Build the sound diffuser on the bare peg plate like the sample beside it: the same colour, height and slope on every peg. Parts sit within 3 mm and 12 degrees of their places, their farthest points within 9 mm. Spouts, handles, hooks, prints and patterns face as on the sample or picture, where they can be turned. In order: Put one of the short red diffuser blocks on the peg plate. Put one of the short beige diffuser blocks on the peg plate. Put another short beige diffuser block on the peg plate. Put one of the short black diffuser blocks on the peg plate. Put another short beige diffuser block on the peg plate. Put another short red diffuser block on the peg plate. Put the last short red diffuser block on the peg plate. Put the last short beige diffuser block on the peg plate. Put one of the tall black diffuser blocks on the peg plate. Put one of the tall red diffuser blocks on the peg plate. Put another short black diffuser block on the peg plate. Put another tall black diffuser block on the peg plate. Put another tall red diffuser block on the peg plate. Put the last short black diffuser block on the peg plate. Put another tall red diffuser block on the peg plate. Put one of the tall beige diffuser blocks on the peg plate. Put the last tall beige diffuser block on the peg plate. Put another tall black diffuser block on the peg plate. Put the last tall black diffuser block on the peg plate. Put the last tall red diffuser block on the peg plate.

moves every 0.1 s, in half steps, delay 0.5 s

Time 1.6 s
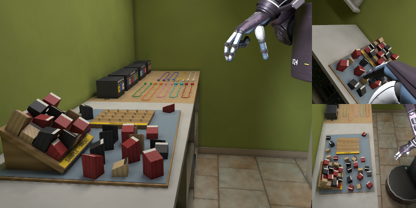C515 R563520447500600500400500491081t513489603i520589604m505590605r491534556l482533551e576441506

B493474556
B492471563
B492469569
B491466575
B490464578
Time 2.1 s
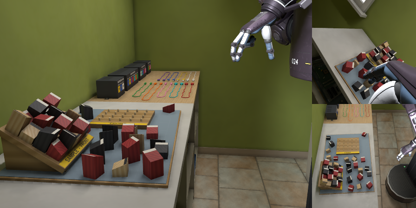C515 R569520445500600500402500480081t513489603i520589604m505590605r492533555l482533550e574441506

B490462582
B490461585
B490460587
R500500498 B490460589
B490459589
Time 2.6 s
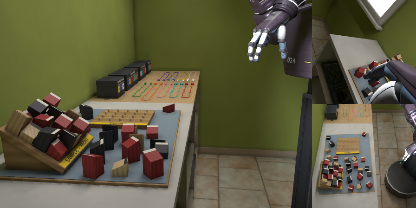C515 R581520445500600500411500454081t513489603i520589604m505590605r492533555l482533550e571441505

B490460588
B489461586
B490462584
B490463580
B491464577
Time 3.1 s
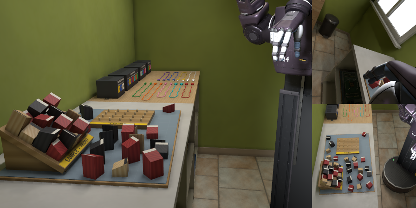C515 R595520449500600500429500429081t513489603i520589604m505590605r492533555l482533550e567441502

B491467572
B492470566
B492473561
B493475555
B494479546
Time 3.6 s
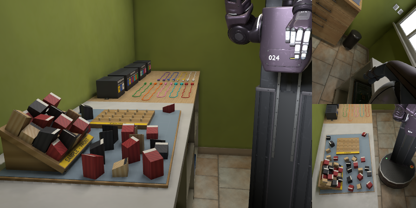C515 R606520455500600500451500413081t513489603i520589604m505590605r492533555l482533550e564441499

B495482539
B496486531
B497490522
B498494514
hold
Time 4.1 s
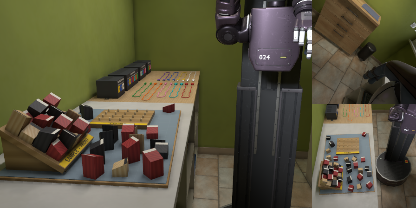C515 R612520463500600500471500404081t513489603i520589604m505590605r492533555l482533550e562441496

hold
hold
hold
hold
hold
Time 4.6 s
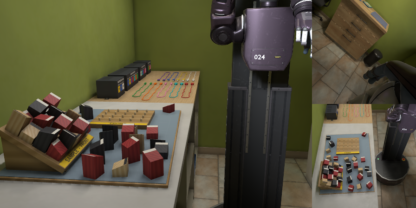C515 R615520466500600500479500402081t513489603i520589604m505590605r492533555l482533550e562441495

R502500502502502498500
R505500503504506491500
R507500505511512482500
R507500507517520470500e459522479
R507500507525530461500e445534470
R507498507532538453500e433544468
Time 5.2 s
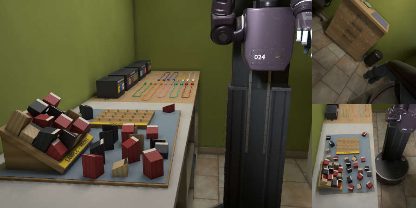C515 R615520466501600500479500402081t513489603i520589604m505590605r492533555l482533550e562441495

R507494505538546446500e423552468
R503490504546554440500e413566470
R497486496553564435500e401580472
R488484490562572433500e397596481
R476482480570582431500e391608493
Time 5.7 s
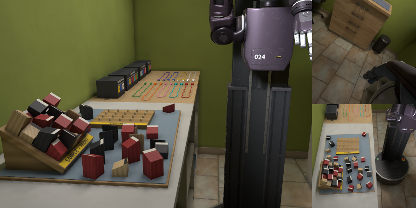C515 R617520468528595513464523410081t513489603i520589604m505590605r492533555l482533550e552447490

R462484471580588432500e390618509
R444488462589594432500e389626527
R424496456595598435500e393628549
R403506450606602435500e398626573
R383522451610602438500e408618595
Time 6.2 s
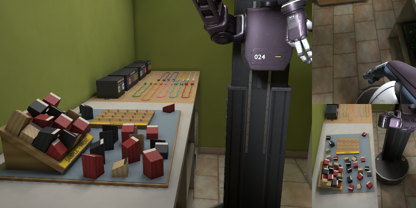C515 R617515466581556517454579460081t513489603i520589604m505590605r492533555l482533550e528467485

R361538456617604439500
R345552467617602441500e434590635
R329564482619604440500e446570651
R321572502617600443500e461540656
R317574523613600444500e475502658
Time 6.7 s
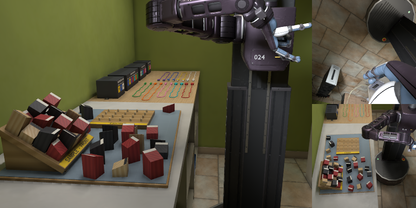C515 R597514453592509461515583554081t513489603i520589604m505590605r492533555l482533550e503497499

R319568541608598447500e490472651
R320560559602598448500e501448642
R327546574595594453500
R339534584586590459500e524404601
R354520587577586467500e531386576
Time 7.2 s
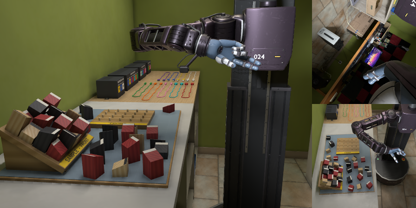C515 R548532450540544419592484536081t513489603i520589604m505590605r492533555l482533550e491510534

R372508588568580475500e538376550
R386496585561576480500e543382530
R401486578552570486500e545388512
R415476567545562491500
R429470556538556495500
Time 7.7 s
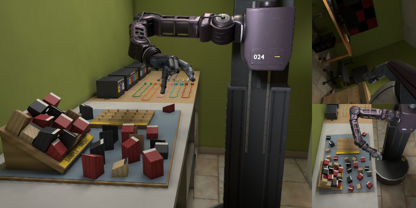C515 R511542468513584447575457450081t513489603i520589604m505590605r492533555l482533550e494491562

R443466544532548498500
R455464533527542501500
R466468523521534502500
R474472515516528501500
R483478507513520502500
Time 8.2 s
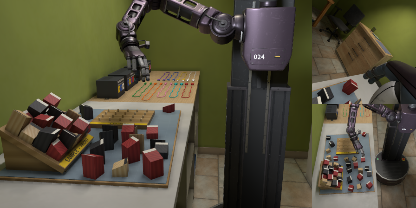C515 R487539488504598482527481406081t513489603i520589604m505590605r492533555l482533550e505465565

R489484504509514502500
R494490501
hold
R502498500500500500500
hold
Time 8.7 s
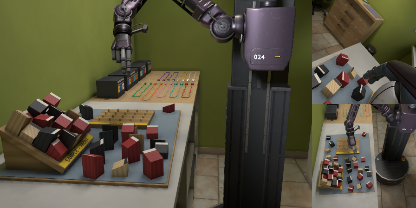C515 R478532494501600498500498400081t513489603i520589604m505590605r492533555l482533550e513451558

hold
hold
hold
R504500499
hold
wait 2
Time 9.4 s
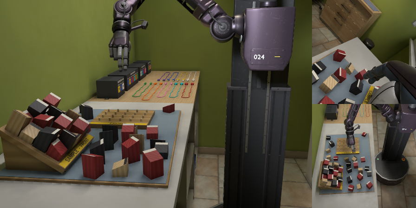C515 R477531495500600500496500400081t513489603i520589604m505590605r492533555l482533550e514450557

R504508497t500508501i500490501m500492500
R504522497t500512501i500485501m500488500
R502546500t500513501i500487500m500488500
R504566499t500511500i500496500m500488500
R515580501t500505500i500496500m500495500
R531584502t500504500m500496500
R560584505t500508500i500495500m500497500l500500499
R581582509t500501500i500499500m500499500l500501500
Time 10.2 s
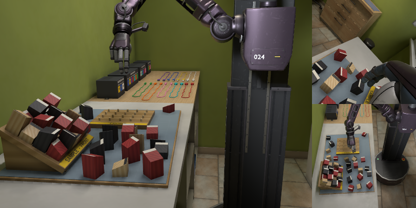C515 R477537495500600500496500400061t513502605i520574605m505577605r492533555l482533550e512452557

R587582510t500509499i500495500m500495499r500501499l500500499
R577582508t500498500i500501500m501500500r500501500l501500500
R552584504500498500500t500497500m500501500
R527578501r500500501l500500501
R510564500
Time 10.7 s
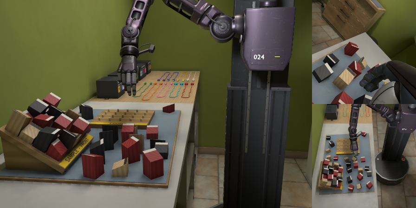C515 R487555496500600500496500400048t513510605i520570605m505571605r492533555l482533550e505462559

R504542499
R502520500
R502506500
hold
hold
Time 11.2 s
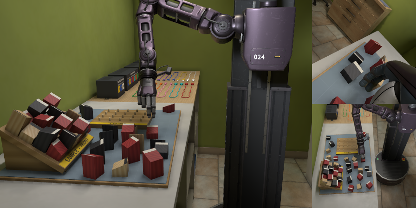C515 R498574497500600500497500400050t513508605i520571605m505571605r492534556l482533550e497478561

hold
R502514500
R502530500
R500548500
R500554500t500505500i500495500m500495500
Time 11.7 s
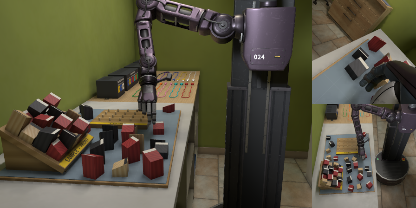C515 R498577497500600500497500400051t513508604i520571605m505571605r492534556l482533550e497481561

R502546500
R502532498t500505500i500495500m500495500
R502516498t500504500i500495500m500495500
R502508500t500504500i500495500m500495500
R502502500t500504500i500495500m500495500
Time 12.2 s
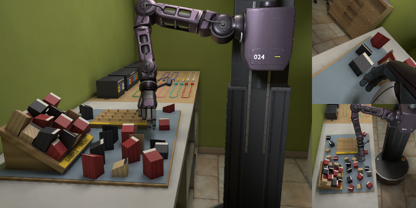C515 R498585497500600500497500400049t513509605i520570605m505570605r492534556l482533550e494488561

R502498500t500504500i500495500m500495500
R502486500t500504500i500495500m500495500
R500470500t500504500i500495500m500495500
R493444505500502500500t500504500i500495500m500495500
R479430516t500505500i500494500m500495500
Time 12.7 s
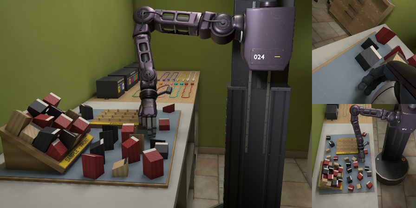C515 R498590497500600500497500400033t513516605i520561605m505562605r492534556l482533550e494493560

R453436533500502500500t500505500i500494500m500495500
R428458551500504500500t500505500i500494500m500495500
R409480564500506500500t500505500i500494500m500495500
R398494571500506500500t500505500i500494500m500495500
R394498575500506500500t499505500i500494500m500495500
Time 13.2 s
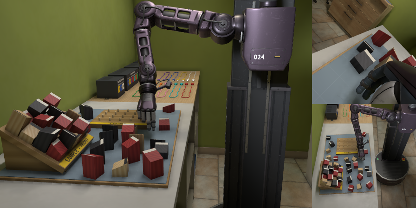C515 R496581498500600500496500400020t513522605i520554606m505554605r492534556l482533550e496484562

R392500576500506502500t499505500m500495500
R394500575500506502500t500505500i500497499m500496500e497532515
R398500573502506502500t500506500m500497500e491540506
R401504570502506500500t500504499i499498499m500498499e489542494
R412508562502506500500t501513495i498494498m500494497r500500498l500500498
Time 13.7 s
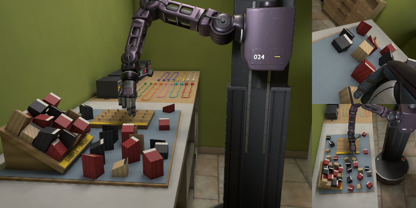C515 R474575514500600499492499400004t513529605i520545606m505546605r492534556l482533550e500481571

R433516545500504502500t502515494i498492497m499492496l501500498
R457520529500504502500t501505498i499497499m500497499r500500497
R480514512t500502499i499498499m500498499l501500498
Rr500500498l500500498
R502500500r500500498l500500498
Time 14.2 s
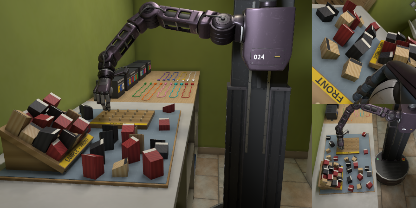C515 R450576532501600500487500401000t512535604i520542605m505542605r492534555l482533550e498490572

Rr500501498l500501499
Rl500501499
R509494496t500502499i500501500m500501500r500501500
R523488492502498500500t500490501i502512502m501513502r500500502l500500501
R548486485502496500500t500478501i501522502m500522501r500498503l500500502
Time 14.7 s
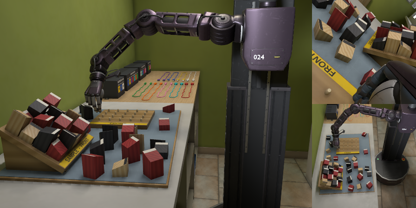C515 R444579536500600500486500401000t512534604i519541605m506541605r492534552l482533547e496495569

R577490475500494500500t500475500i501523500m499527499l500500502
R602496468500492500500i499519499m499518499r500499502
R618498465500490500500l500500501
R625500464500490500500i499505499m500503500l500500501
R627500461500490500500r500501501l500499502
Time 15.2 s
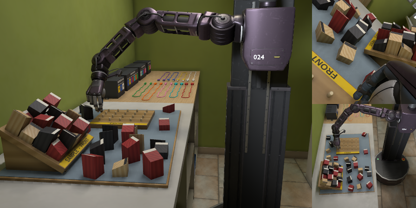C515 R448578535500600501487501401015t512525605i521552607m506553606r492534553l482534547e498491571

R627500461500490500500
R627500461500490498500
R623500462500490498500
R616500465500490498500
R594498472500492498500
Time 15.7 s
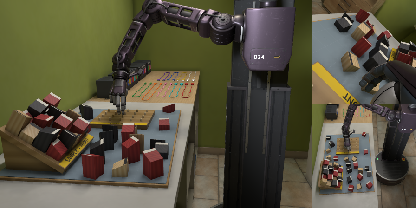C515 R475577527499600501494501400050t512508604i520571605m505571605r492533555l482534549e504481578

R567498479500494498500
R538500487
R517502493500498500500
R506500497
hold
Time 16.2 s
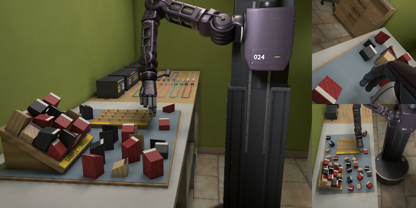C515 R504577518500600501502501400051t512508604i520571605m505571605r492534555l482533550e506479580

hold
R505500507500502500500
R511502512500504500500
R512514512
R507528505
R504546499
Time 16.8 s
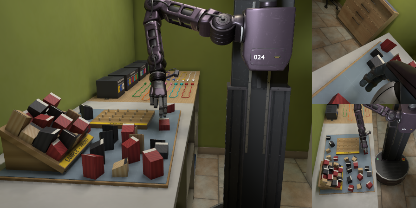C515 R508577517500600500503500400051t512508604i520571605m505571605r492534555l482533550e505480579

R499554496t500506500i500495500m500495500
R501546496
R502530498i500495500m500495500
R502516500500500500500t500504500i500495500m500495500
Rt500504500i500495500m500495500
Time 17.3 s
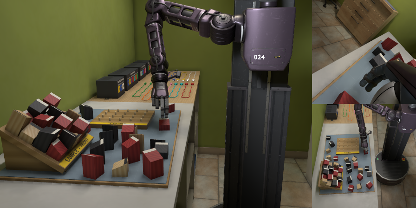C515 R509581519500600500502500400051t512508604i520571605m505571605r492534555l482533550e505486582

R502502500t500499500i500495500m500495500
R500500500t501506499i500498500m500498499
R488488502t502519497i499493499m500493498r500500498l501500498
R471470506500502500500t503531491i499488497m500489496
R440448514500504500500t503531490i499486496m499486495r500500497
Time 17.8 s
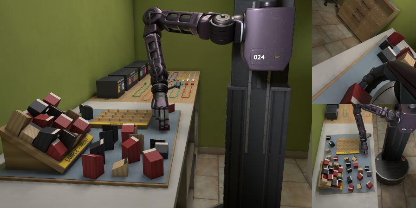C515 R509589519500600500502500400038t512514604i520564605m505564605r492534555l482533550e503493582

R412436521500508500500t503531490i499483496m499484495l501500498
R389446527500508500500r500500498e514450497
R379466529500508500500t502531490i498483496r500500498l500500498
R374486532500508500500r500500498l500500498
R374496532500510500500
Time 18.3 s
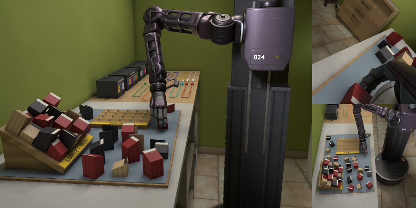C515 R503584520500600500501500400034t513516604i520563605m505563605r492534553l482533548e505487582

R375500530500510502500r500500498l500500498
R375500530500510502500
R381500529500510502500
R395502526500508502500r499501499l500501499
R420506519500506502500
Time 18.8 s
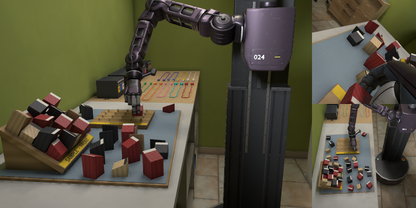C515 R474577528501600500493500400034t513516604i520562605m505562605r492534550l482533545e505482580

R449512512
R476510505
Rr500501499l500501499
hold
hold
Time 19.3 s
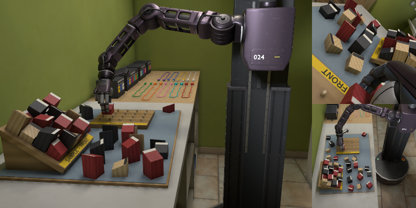C515 R449577535501600499487500401034t512516604i520562605m505562605r492534548l482534544e498492572

R500508500502502500500
R500518500
R500524500502502498500
R502522498
R502520498500500500500
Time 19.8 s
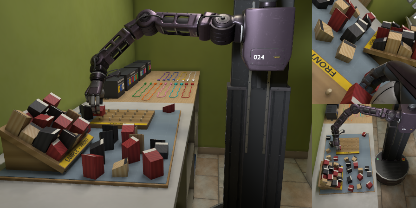C515 R444579536500600500486500401034t512516604i520562605m505562605r491535547l482535543e497495570

R502520500
R502524500
R500526500
R502522500
hold
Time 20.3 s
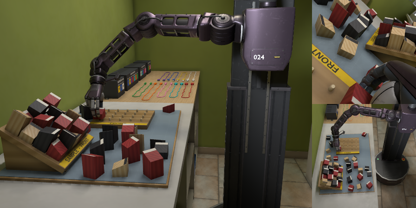C515 R444583536502600500485500401034t513516604i520562605m505562605r491535547l482535543e495498567

hold
hold
R502508500t501517496i499492498m500492498
R500504500t499500500i500499500m500499500
R500502500t500498500i500502500m500502500
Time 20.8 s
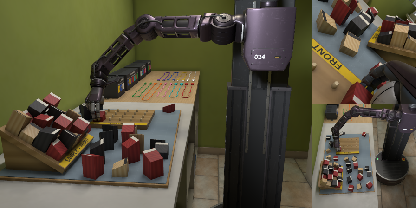C515 R444586536501600500485500401034t512516604i520562605m505562605r491535547l482535543e495501566

R502498500t500496500i500504500m500504500
Rt500493500i500507500m500507500r500500501l500500501
R504490499t500497500i500503500m500503500
R504482499t500496500i500504500m500504500r500499505l500498504
R502468498r500499504l500499503e505488515
R504448497l501499504
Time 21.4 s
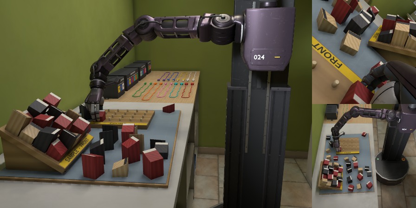C515 R443587536501600500485500401041t512512604i520566605m505566605r491535547l482535543e495501566

R505434493500506500500r500500502l501499503
R513446481500520500500
R519464464500536500500r500500502
R524484455500544500500t500501500r500500502l500500501
R522494455500544502500l500500501
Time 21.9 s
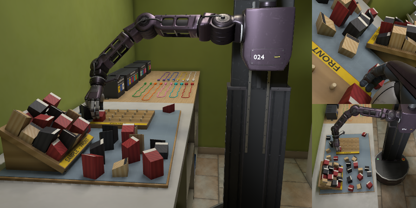C515 R443581536501600500485500401051t512507605i520571605m505571605r492534552l482534547e496497569

R522500457500544502500
R522500457498544502500r500500501
R522498457498544500500
R520498457500544500500
R520500457500546500500
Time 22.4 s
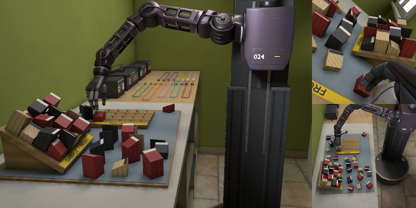C515 R447573529501600500459501409051t512508604i520571605m505571605r492534555l482533549e500485572

R522500453500548502500
R526502444500558502500
R531508437500564502500
R530520445502556502500
R519526464502538502500e483532467
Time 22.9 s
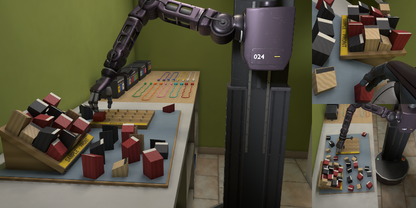C515 R452573519501600500428500431051t512508604i520571605m505571605r492534555l482533550e499478565

R509518484500520500500
R503506495
hold
hold
hold
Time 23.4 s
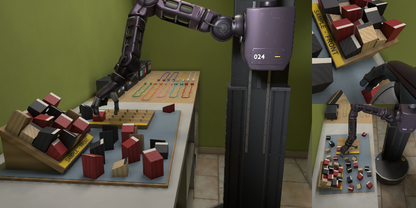C515 R458577506500600501405500470051t512508604i520571605m505571605r492534555l482533550e495479552

R502514500500498500500
R504528499
R504544499500498500500
R504550499t500505500i500495500m500495500
R502544500
R502530500t500505500i500495500m500495500
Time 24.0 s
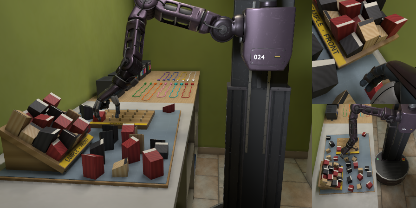C515 R458577506500600500404500472051t512508604i520571605m505571605r492534555l482533550e495480551

R502514500t500504500i500495500m500495500
R502506500t500504500i500495500m500495500
R502502500t500504500i500495500m500495500
R502500502t501506499i500498500m500498499
R504486509500504500500t502519496i499493499m500493498r500500498l500501498
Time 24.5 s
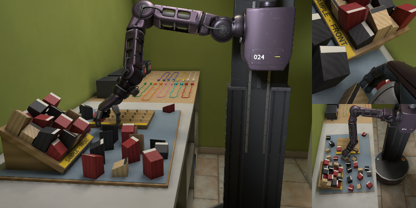C515 R458588506500600500404500471042t512512605i520566605m505566605r492534555l482533550e492490552

R506468521500510500500t503529492i499488497m500488496l501500498
R514448550500524500500t502530490i499485496m500486495r500500497l501500498
R523440579500538500500t502531490i499483496m500484495l501500498
R528456603500548500500m499483495r500500498
R529478608500550500500r500500498l500500498
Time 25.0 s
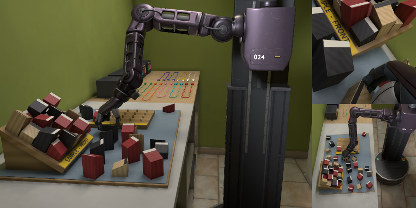C515 R458589506500600500404500471037t513514605i520563605m505563605r492534555l482533550e492490552

R521494590500540500500r500500498l500500498
R515498558500528500500
R510500529t503532489m500484494r500500498l500501498
R504500509502506500500
hold
